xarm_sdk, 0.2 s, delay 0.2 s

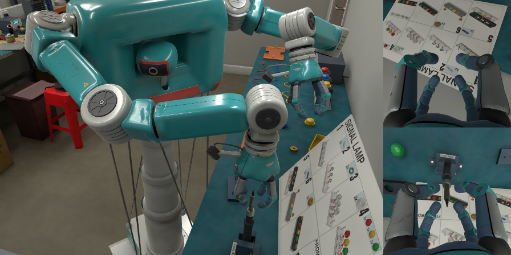R 522 -9 1007, -1 0 -100, -11 99 0, 34, tips 0 -23 123, 24 0 123, 0 24 123, -24 0 123. L 438 233 1099, 47 -6 -88, -88 -15 -46, 40, tips 0 27 123, 26 0 123, 0 -26 123, -26 0 123. Base. Camera 871 -360 1489, -73 42 -54, 51 86 -1
right.set_servo_cartesian([521.6, -8.8, 1007.2, 179.9, -0.5, -173.8])
right.set_gripper_position(227)
right.move_thumb(0.0, -23.4, 123.0)
right.move_index(23.7, 0.0, 123.2)
right.move_middle(0.0, 23.7, 123.2)
right.move_ring(-23.7, 0.0, 123.2)
left.set_servo_cartesian([437.8, 233.1, 1099.2, -152.5, -7.0, -83.9])
left.set_gripper_position(268)
left.move_thumb(0.0, 26.8, 123.4)
left.move_index(26.4, 0.0, 122.8)
left.move_middle(0.0, -26.4, 122.8)
left.move_ring(-26.4, 0.0, 122.9)
base.move(0.0, 0.0, 0.0)

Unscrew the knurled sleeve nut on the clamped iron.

right.set_servo_cartesian([521.5, -9.2, 970.1, 180.0, -0.4, -192.6])
right.set_gripper_position(230)
right.move_index(24.0, 0.0, 123.3)
right.move_middle(0.0, 24.0, 123.3)
right.move_ring(-24.0, 0.0, 123.3)
left.set_gripper_position(270)
left.move_thumb(0.0, 27.1, 123.4)
left.move_index(26.7, 0.0, 123.0)
left.move_middle(0.0, -26.7, 123.0)
left.move_ring(-26.7, 0.0, 123.0)
base.move(-0.1, 0.0, 0.0)
